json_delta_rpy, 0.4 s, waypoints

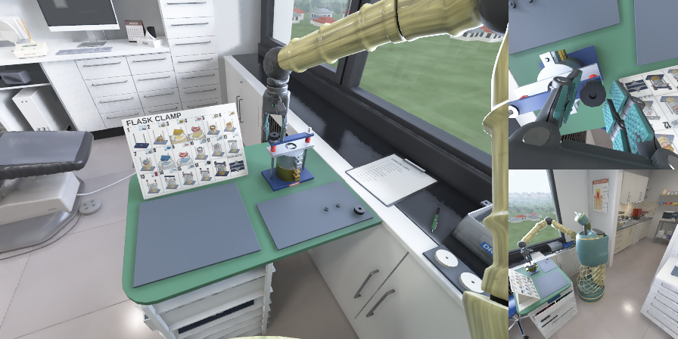R 826 -142 231, 0 0 -100, 28 96 0, 44. Base. Head -5 40. Camera 135 -8 656, 76 -7 -64, -9 -100 0

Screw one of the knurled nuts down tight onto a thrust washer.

{"arm": {"position": {"x": 0.3, "y": 0.2, "z": -0.1}, "rotation": {"roll": 0.3, "pitch": -0.2, "yaw": 50.6}}, "base": {"forward": 0.4, "left": 0.0, "turn_left": 0.0}, "head": {"pan": -1.0, "tilt": -0.1}}
